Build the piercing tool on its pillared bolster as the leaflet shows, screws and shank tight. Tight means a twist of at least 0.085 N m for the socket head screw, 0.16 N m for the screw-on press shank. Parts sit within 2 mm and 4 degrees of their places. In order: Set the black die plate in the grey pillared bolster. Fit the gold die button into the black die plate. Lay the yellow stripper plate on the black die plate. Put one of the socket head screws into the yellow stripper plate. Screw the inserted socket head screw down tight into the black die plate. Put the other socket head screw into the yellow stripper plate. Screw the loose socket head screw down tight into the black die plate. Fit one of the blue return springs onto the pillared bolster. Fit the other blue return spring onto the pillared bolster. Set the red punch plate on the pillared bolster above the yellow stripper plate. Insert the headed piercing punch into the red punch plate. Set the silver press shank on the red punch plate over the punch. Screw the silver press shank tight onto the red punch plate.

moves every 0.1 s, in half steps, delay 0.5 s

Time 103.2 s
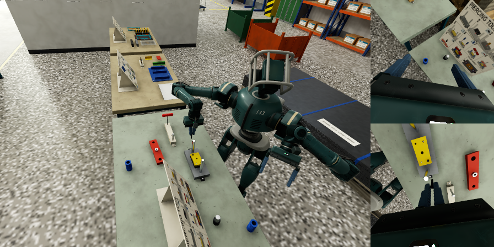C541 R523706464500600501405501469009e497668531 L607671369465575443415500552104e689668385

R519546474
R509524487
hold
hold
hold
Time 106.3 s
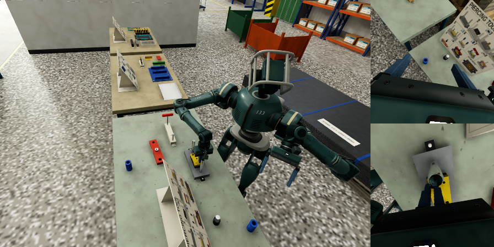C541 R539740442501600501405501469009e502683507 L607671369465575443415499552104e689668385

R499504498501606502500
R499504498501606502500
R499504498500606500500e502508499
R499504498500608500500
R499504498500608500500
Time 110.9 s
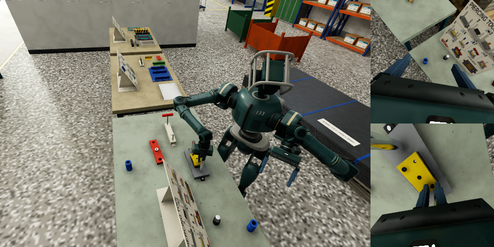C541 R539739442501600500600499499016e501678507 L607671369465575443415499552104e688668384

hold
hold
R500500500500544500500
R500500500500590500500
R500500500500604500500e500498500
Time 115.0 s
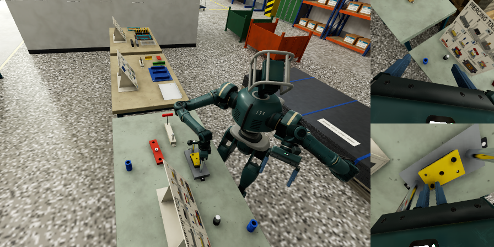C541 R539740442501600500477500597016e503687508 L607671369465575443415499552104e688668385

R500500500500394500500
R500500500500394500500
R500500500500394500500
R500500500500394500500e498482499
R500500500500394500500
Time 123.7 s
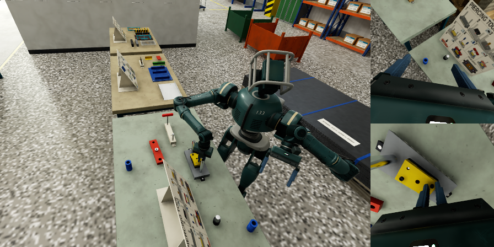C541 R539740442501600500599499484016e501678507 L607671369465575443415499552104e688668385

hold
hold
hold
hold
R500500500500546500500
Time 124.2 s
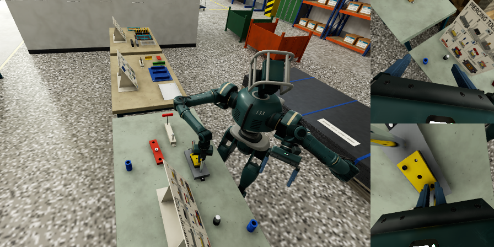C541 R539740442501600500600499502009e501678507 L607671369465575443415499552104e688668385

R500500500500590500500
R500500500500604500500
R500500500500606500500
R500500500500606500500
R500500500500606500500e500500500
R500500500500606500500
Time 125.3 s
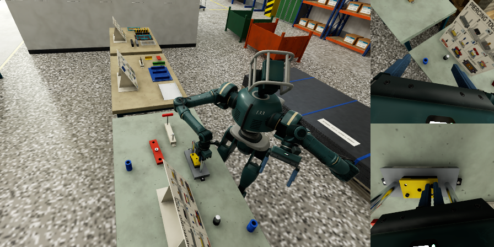C541 R539740442501600500534500406008e502680507 L607671369465575443415499552104e688668385

R500500500500606500500
R500500500500604500500
R500500500500604500500e500502500
R500500500500606500500
R500500500500606500500
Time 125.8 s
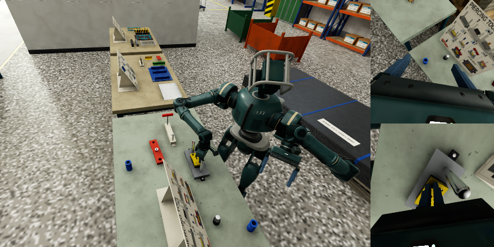C541 R539740442501600500438501421008e502682507 L607671369465575443415499552104e689668385

R500500500500606500500
R500500500500606500500
R500500500499604498500
R499500498499606498500
R500500500500606500500
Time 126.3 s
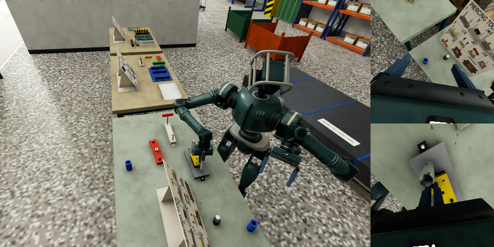C541 R539740443501600500400501500008e502684507 L607671369465575443415499552104e688668385

R500500500500606500500e502504499
R500500500500604500500
R500500500500606500500
R500500500500600500510
R500500500500562500508
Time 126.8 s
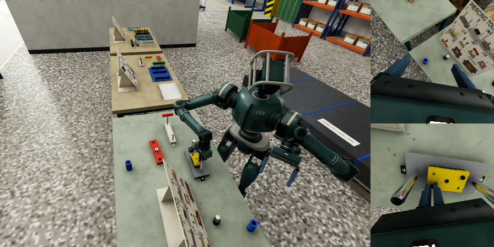C541 R539740443501600500446500584008e502687508 L607671369465575443415499552104e688668384

hold
hold
R500500500500492500500
R500500500500456500500
R500500500500416500500
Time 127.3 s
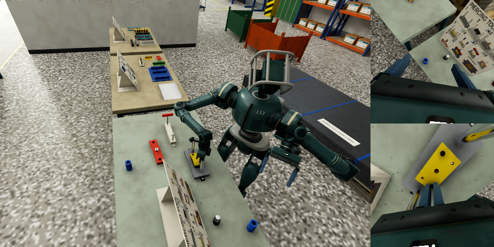C541 R539740443500600500541500591010e503689508 L607671369465575443415499552104e689668385

R500500500500398500500
R500500500500394500500
R500500500500394500500
R500500500500396500500
R500500500500394500500
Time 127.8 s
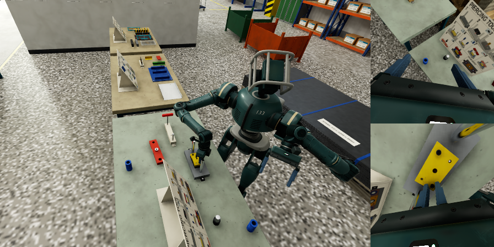C541 R539740443501600500536500593016e503689508 L607671369465575443415499552104e689668385

R500500500500394500500
R500500500500394500500e498486499
R500500500500394500500
R498498501498394501500
R500500500500394500500
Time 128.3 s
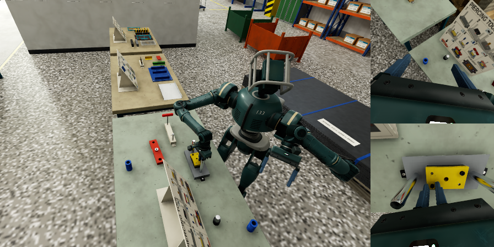C541 R539740443501600500442500581016e502687508 L607671369465575443415499552104e689668385

R500500500500394500500
R500500500500394500500
R500500500500394500500
R500500500500394500500
R500500500500394500500
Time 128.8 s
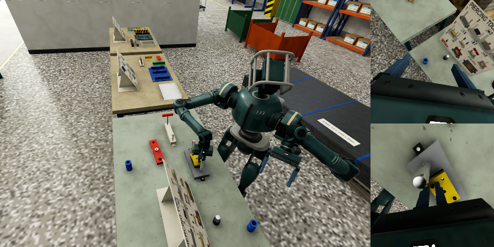C541 R539740443501600500401501484016e502683507 L607671369465575443415499552104e689668385

R500500500500394500500
R500500500500394500500
R500500500500394500500e498488501
R500500500500396500500
R500500500500394500500
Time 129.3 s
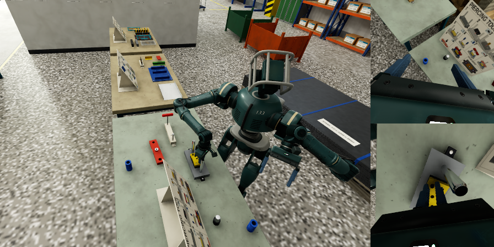C541 R539740442501600501461501408016e502682507 L607671369465575443415499552104e689668385

R500500500500394500500
R500500500500394500500
R500500500500396500500
R500500500500402500500
R498500501500438500500
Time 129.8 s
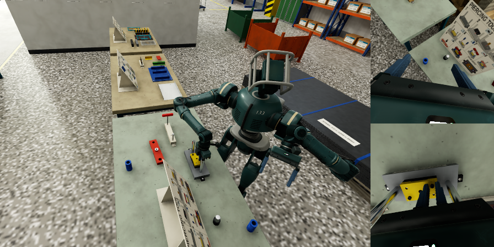C541 R539740442501600500557500418016e502679507 L607671369465575443415499552104e689668385

hold
R500500500
R500500500500500500484
hold
hold
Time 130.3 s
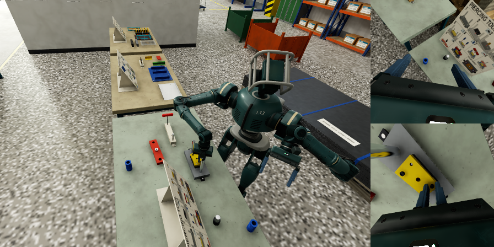C541 R539740442501600500600499498016e501678507 L607671369465575443415499552104e689668385

hold
hold
hold
R500500500500546500500
R500500500500590500500
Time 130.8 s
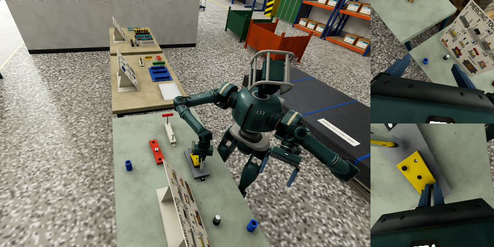C541 R539740443501600500600499502008e501678507 L607671369465575443415499552104e689668385

R500500500500604500500e499500502
R500500500500604500500
R500500500500604500500
R500500500500606500500
R500500500500606500500
R500500500500606500500
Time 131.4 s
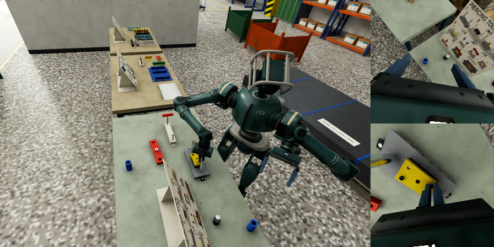C541 R539740442501600500587499450008e501679507 L607671369465575443415499552104e689668385

R500500500500606500500
R500500500500606500500e500502500
R500500500500606500500
R500500500499606498500
R500500500499604498500
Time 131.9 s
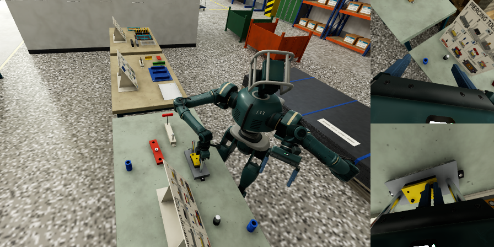C541 R539740442501600500514500401008e502680507 L607671369465575443415499552104e689668385

R500500500500606500500
R500500500500606500500
R500500500500606500500
R500500500500606500500
R500500500500604500500e500500500
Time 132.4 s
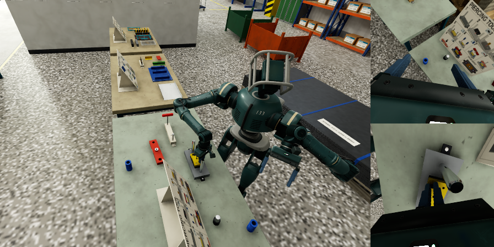C541 R539740442501600500424501435008e502682507 L607671369465575443415499552104e688668385

R500500500500604500500
R500500500500606500500
R500500500499606498500
R500500500499606498500
R500500500500606500500
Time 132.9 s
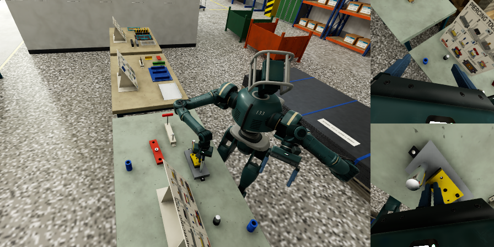C541 R539740442501600500408501539008e502685508 L607671369465575443415499552104e688668384

R500500500502606499500
R502500499502606499500
R502500499500598500510
R502500499500560500508
R500500500500522500500
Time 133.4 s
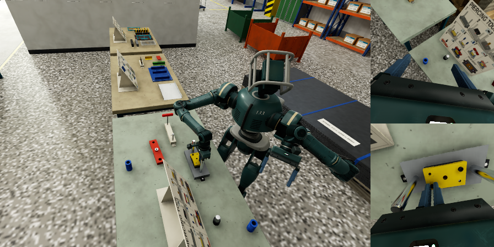C541 R539740443501600500474500597008e502687508 L607671369465575443415499552104e688668385

hold
R500500500500492500500
R500500500500454500500
R500500500500414500500
R500500500500398500500
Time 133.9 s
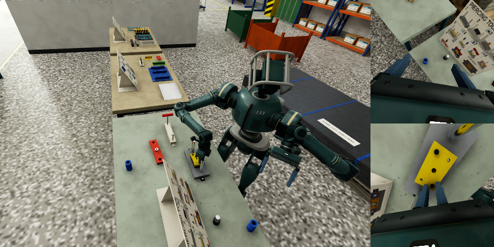C541 R539740442501600500549499587016e503690508 L607671369465575443415499552104e688668385

R500500500500396500500e496480499
R498500501500394500500
R498500501500394500500
R500500500500396500500
R500500500500394500500
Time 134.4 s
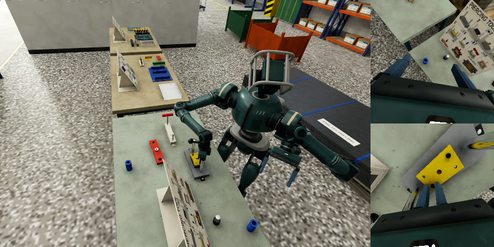C541 R539740442501600500498500600016e503689508 L607671369465575443415499552104e688668385

R500500500500394500500
R500500500500394500500
R500500500500394500500
R500500500500394500500
R500500500500394500500
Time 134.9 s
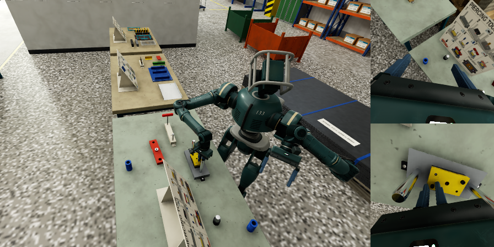C541 R539740442501600501420500560016e502685507 L607671369465575443415499552104e688668385

R500500500500394500500
R500500500500394500500
R500500500499394498500
R500500500499396498500
R500500500500394500500
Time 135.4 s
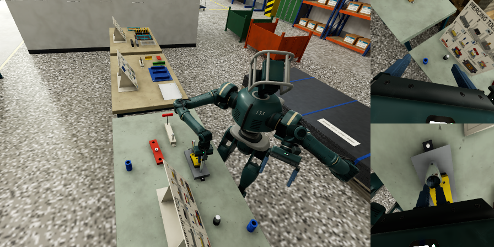C541 R539740442501600501411501455016e502683507 L607671369465575443415499552104e688668384

R500500500500394500500e499488498
R500500500500394500500
R500500500500394500500
R501500502500396500500
R500500500500394500500
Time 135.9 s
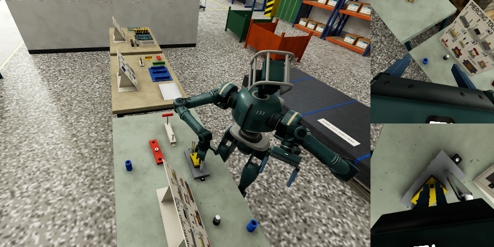C541 R539740442501600500490501400016e502681507 L607671369465575443415499552104e688668384

R500500500500394500500
R500500500500394500500
R500500500500402500500
R500500500500438500500
R500500500500478500500
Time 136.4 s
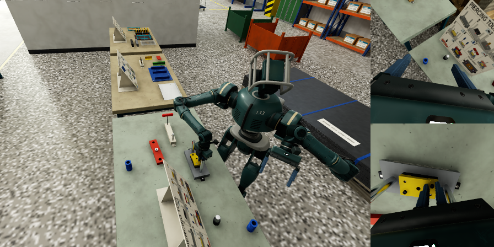C541 R539740442501600501579500438016e502679507 L607671369465575443415500552104e689668385

hold
R500500500500500500484
hold
hold
hold
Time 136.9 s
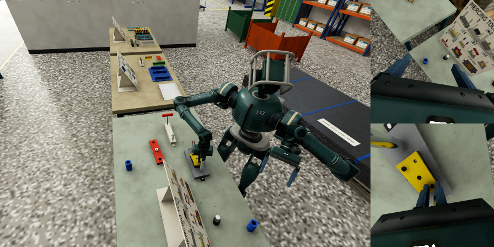C541 R539740442501600501600499502016e502678507 L607671369465575443415499552104e689668385

hold
hold
R500500500500546500500
R500500500500590500500e500500500
R500500500500606500500
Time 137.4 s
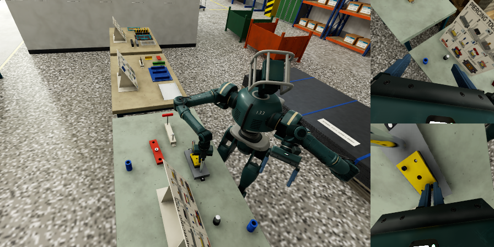C541 R539740442501600501600499502008e502678507 L607671369465575443415499552104e689668385

R500500500500606500500
R500500500500604500500
R500500500500606500500
R500500500500606500500
R500500500500606500500
R500500500500606500500e500500500
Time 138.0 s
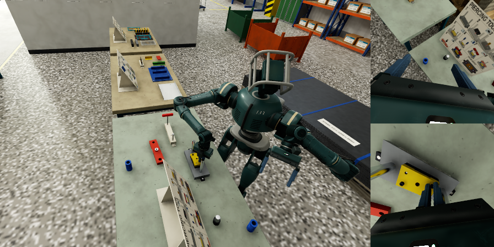C541 R539740442501600501581500442008e502679507 L607671369465575443415499552104e689668385

R500500500500606500500
R500500500500606500500
R500500500500606500500
R500500500500606500500
R500500500500606500500
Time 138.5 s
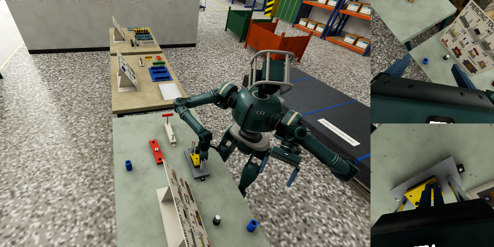C541 R539740442501600500494501400008e502681507 L607671369465575443415499552104e689668385

R500500500500604500500
R500500500500604500500
R500500500500606500500
R500500500500606500500e500502500
R500500500500606500500
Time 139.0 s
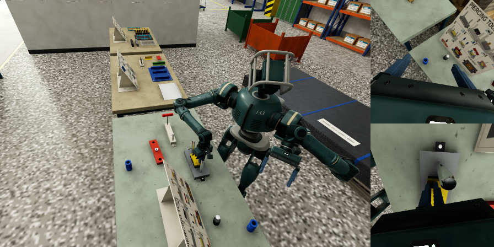C541 R539740442501600500408501461008e502683507 L607671369465575443415499552104e688668385

R500500500500606500500
R500500500500606500500
R500500500500606500500
R500500500500606500500
R500500500499606498500
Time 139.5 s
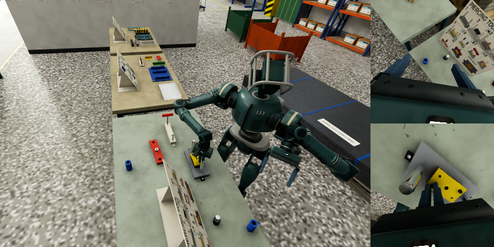C541 R539740442501600500412501548008e502685507 L607671369465575443415499552104e688668385

R500500500499606498500
R500500500500598500510
R500498500500560500508
R502500499500520500500
hold
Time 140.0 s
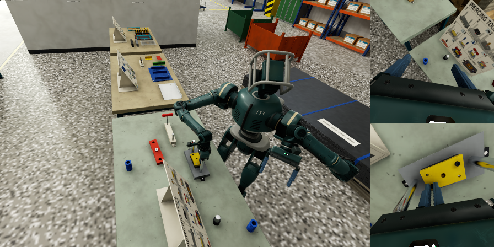C541 R539741443501600500504500600008e503688508 L607671369465575443415499552104e688668384

R500500500500492500500
R500500500500456500500
R500500500500416500500
R500500500500396500500e498484499
R500500500500394500500
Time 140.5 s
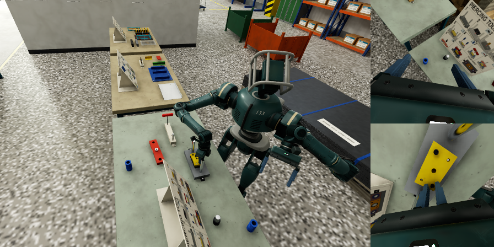C541 R539740442501600500549500587016e503690508 L607671369465575443415499552104e688668384

R498500501500396500500
R500500500500394500500
R500500500500394500500
R500500500500394500500
R500500500500394500500
